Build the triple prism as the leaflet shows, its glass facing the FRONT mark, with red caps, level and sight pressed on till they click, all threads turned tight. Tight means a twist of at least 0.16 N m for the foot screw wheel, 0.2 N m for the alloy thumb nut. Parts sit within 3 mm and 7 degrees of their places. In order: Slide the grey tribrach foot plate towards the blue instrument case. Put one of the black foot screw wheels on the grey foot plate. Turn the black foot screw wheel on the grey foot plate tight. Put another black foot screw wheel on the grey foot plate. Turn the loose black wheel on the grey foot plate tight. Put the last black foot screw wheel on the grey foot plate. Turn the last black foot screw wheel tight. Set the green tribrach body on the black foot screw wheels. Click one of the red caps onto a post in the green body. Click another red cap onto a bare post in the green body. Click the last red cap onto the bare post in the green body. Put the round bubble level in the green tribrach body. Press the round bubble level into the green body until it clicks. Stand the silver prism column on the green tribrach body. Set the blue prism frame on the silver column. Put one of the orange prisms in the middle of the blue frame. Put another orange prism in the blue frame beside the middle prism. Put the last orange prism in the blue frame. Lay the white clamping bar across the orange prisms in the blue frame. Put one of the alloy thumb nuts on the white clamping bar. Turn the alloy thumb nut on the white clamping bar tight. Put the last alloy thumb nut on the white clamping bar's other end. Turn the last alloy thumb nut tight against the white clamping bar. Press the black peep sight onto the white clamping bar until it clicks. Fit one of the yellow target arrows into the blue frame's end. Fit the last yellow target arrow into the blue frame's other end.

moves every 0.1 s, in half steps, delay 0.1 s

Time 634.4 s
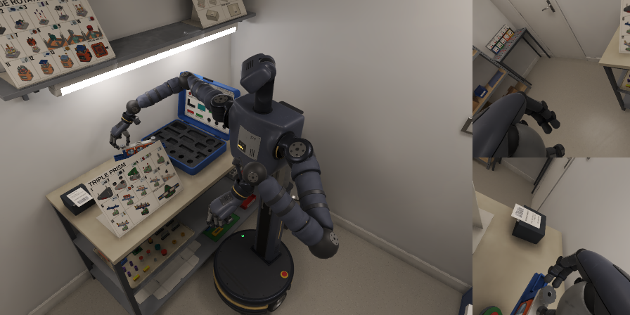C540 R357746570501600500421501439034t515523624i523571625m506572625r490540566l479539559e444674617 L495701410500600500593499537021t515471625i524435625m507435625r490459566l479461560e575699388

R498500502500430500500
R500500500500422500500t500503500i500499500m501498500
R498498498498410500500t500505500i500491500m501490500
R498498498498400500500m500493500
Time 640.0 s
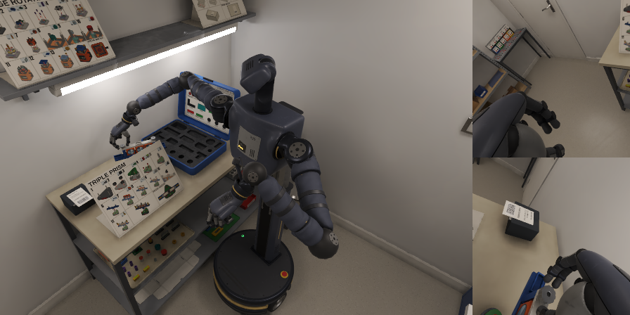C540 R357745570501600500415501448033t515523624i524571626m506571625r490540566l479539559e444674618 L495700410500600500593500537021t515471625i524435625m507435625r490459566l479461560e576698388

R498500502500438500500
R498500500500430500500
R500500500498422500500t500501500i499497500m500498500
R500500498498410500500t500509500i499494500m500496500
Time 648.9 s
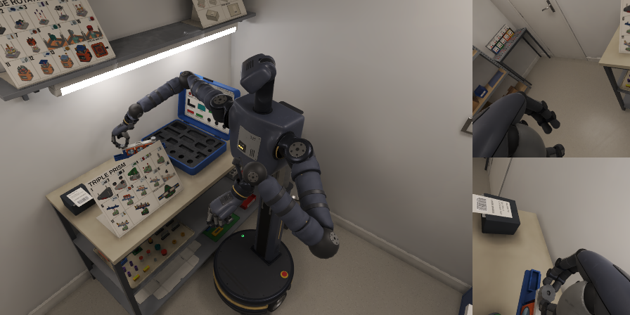C540 R357746570501600500400501500017t515532624i524565625m506564625r490542556l478541551e442673616 L495700410500600500593499537021t515471625i524435625m507435625r490459566l479461560e575699388

R498500496502606500500
R498500498502612500500
R498500498502604500500
R498498498502588498500t503513496i499494498m500495498e445512441
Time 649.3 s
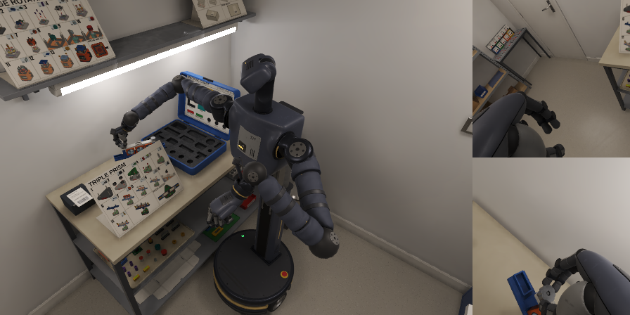C540 R357746570499600499428500569017t515531624i524564625m506563625r490543556l478541551e431678606 L495700410500600500593500537021t515471625i524435625m507435625r490459566l479461560e575699388

R500498498502558498500t501504499i499498499m500498499
R500498500500530498500t500499500i500501500m500501500
R502498500t500498500i500502500m500502500
Rt501497500i500503500m500503500
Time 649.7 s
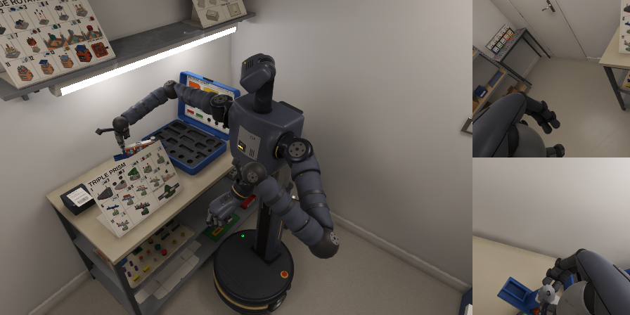C540 R356746570500600500457500590020t514530624i524565625m506565625r490543556l478541551e426678600 L495701410500600500593499537021t515471625i524435625m507435625r490459566l479461560e576698388

Rt501496500i500504500m500504500
Rt500494500i500505500m500505500r500500503l500500503
Rt500495500i500503500r500499504l500499503
Rr500498507l501498506
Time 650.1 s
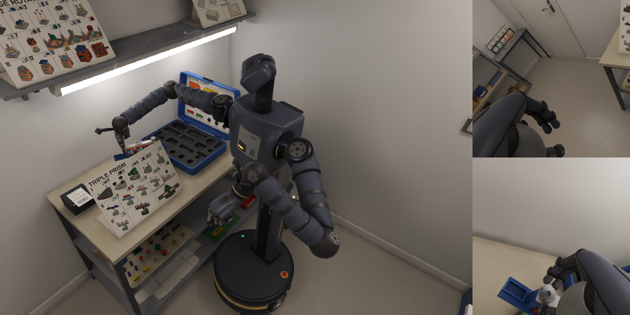C540 R356746570500600500457501590028t515526624i524569625m506569625r490542556l478541551e426678600 L495701410500600500593499537021t515471625i524435625m507435625r490459566l479461560e576698388

R500500502500476500500r500499504
R500500502500446500500r500500504l500500503
R502500502500420500500r500500502l500500502
R504498502500404500500r500500502l500500502
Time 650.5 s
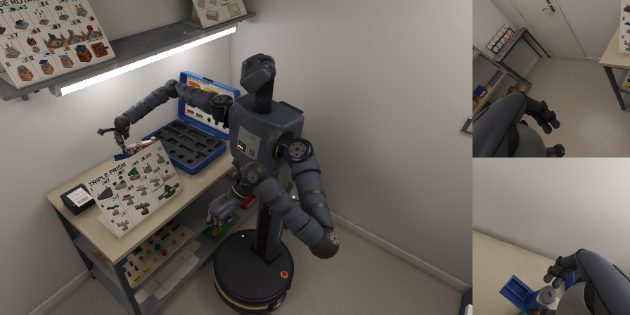C540 R356746570501600500435501576033t515523624i524571625m506571625r490541563l478540557e431677606 L495701409501600500593499537021t515471625i524435625m507435625r490459566l479461560e576698388

R504498504498398502500r500500502
R502500502498396500500r500500502e557486551
R500500502498404500500r500499501
R498498500498416502500
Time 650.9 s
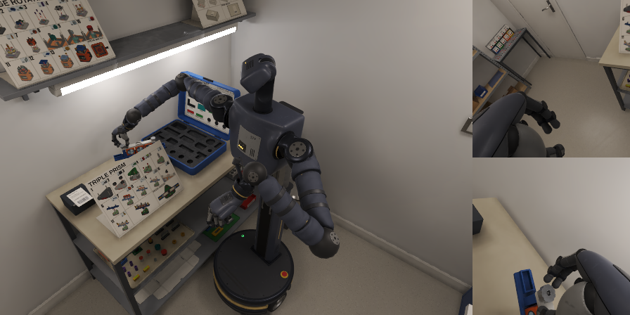C540 R357746570501600501402501521033t515523624i524571625m506571625r490541565l478539559e440674615 L495700410500600500593499537021t515471625i524435625m507435625r490459566l479461560e576699388

R498498502498430502500
R498500502498438500500
R500500502498444500500
R500500500498446500500
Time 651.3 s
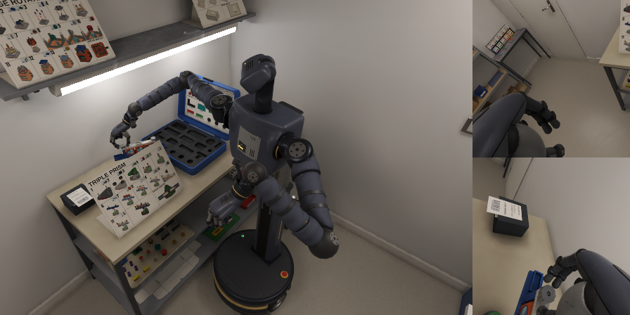C540 R357746570501600500408501462033t515523624i524571625m506571625r490540566l478539559e444673618 L495700410500600500593499537021t515471625i524435625m507435625r490459566l479461560e575699388

R500500500500446500500
R500500500500444500500t500501500i499498500m500498500
R500500502500438500500t500509500i499496500m500496500
R500500500500430500500i500496500m500496500
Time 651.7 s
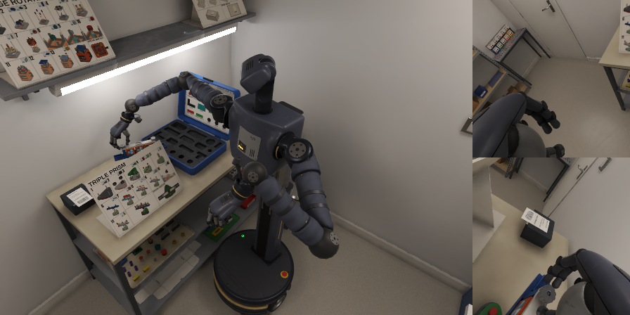C540 R357746571501600500426501433033t515523624i524570625m506571625r490540566l478539559e443674617 L495700410500600500593499537021t515471625i524435625m507435625r490459566l479461560e575699388

R498498498498430502500t500504500i500496500m500496500
R498498498498434502500t500503500i500496500m500496500
R498498500500454500500t500498500i500496500m500496500
R500500500i500501500m500496500
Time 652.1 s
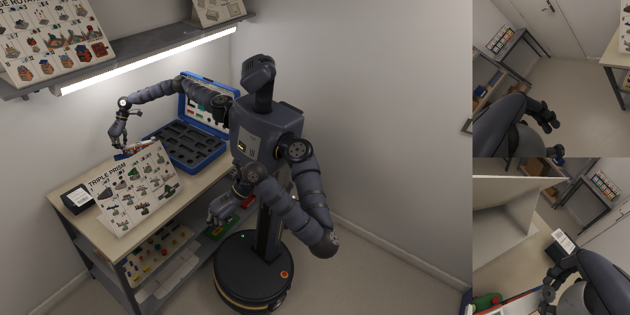C540 R356746571500600500472500404021t515529624i524566625m506565625r490540566l478539559e434677609 L495701410500600500593499537021t515471625i524435625m507435625r490459566l479461560e575699388

Rt500500499i500499500m501498500
R502500502500500500500t501507499i499497499m500498499
Rt501513497i499493498m500496498r500500497l500500498
R500500500500502500500t501511498l501500497
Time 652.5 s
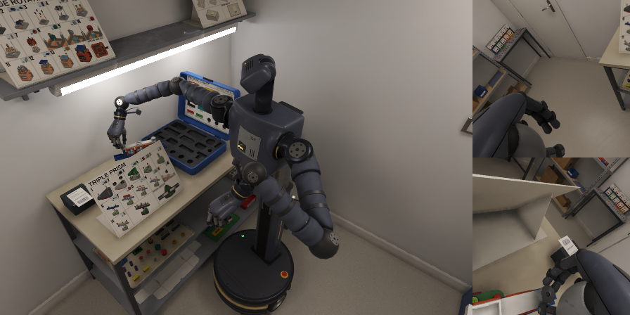C540 R356746571500600500476500403020t515529624i524565625m506563625r490540566l478539559e433677608 L495701410500600500593499537021t515471625i524435625m507435625r490459566l479461560e575699388

R500500498500524500500t501512497m500495498r500500497
R502500500502554500500r500500497l501501498
R504500502500570500500r500500497l501500498
R504500502500574500500t502512497i499494499m500494498l500500498e542494536 Le502500500
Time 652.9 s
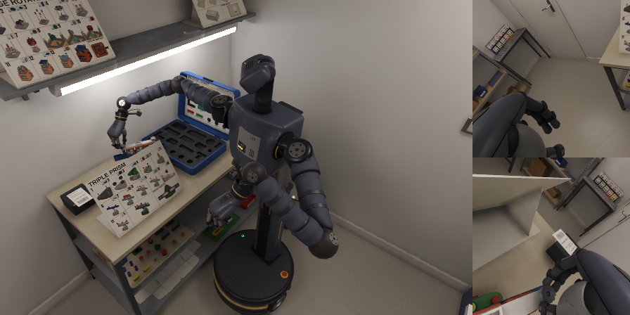C540 R356746571501600501452501412018t514530624i524564625m506563625r490540562l479540556e439675614 L495701409501600500593499537021t515471625i524435625m507435625r490459566l479461560e575699388

R502500500500572500500t502515496i499492498m500493497r500500497l500500498
R500500498500566502500t503516495i499491498m500492497l500500498
R500500498500562502500r500501497l500501498
R502500498500560500500l500501498
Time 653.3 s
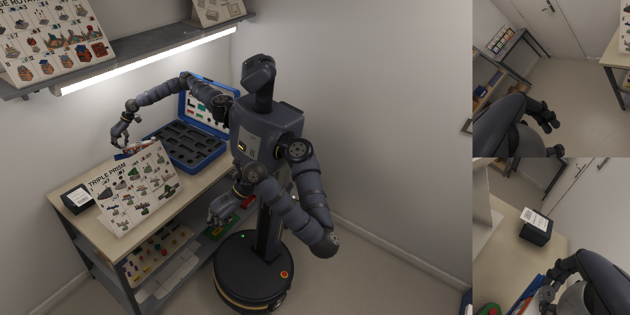C540 R357746571500600500415500447018t514531624i524564625m506563625r490540559l479540553e445673618 L495701410501600500593499537021t515471625i524435625m507435625r490459566l479461560e576699388

R502500498500562498500i498491497
R502500498500566500500r500501499l500501499
R500500496500574500500
R498500498500586500500
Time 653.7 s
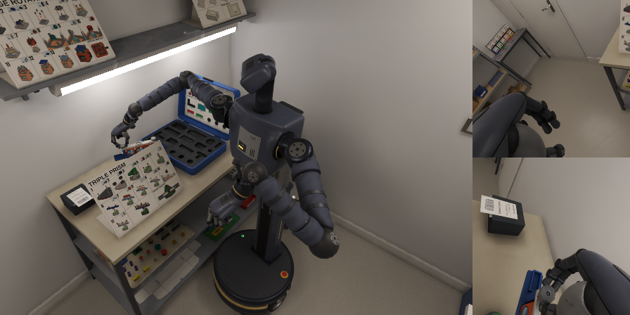C540 R357746570500600500400500491018t515531624i524564625m507563625r490541557l478541551e443673617 L495700410500600500593499537021t515471625i524435625m507435625r490459566l479461560e575699388

R498500498500596500500t503516495r499501499
R498500498502608500500
R498500498502610498500
R498500496502600498500e438520435
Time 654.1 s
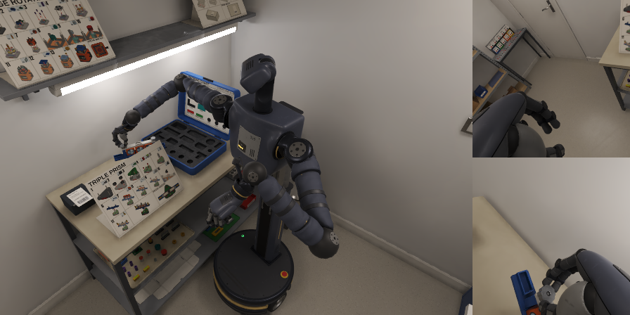C540 R357746570500600499419500559018t515531624i524564625m507563625r490542556l478542551e433677608 L495700410500600500593500537021t515471625i524435625m507435625r490459566l479461560e575699388

R500500498502580498500t502510497i499495498m500495498r500501500
R500498498502550500500t500502500i500499500m500499500r501500500
R502498500502524500500t500499500i500501500m500501500r500499500
R502498500500508498500t500498500i500503500m500503500r500499500
